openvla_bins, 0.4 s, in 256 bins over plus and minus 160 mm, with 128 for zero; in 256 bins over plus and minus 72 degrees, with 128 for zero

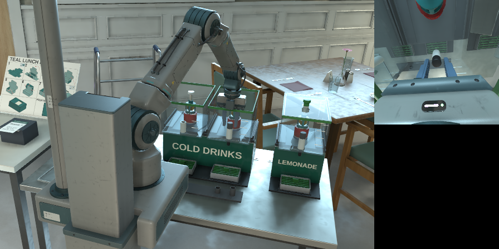R 176 -5 1621, -2 91 41, 97 12 -23, 36. Base. Camera 1620, 3 -91 -42

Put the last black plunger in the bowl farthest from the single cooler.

121 78 110 128 128 128 83 128 128 128
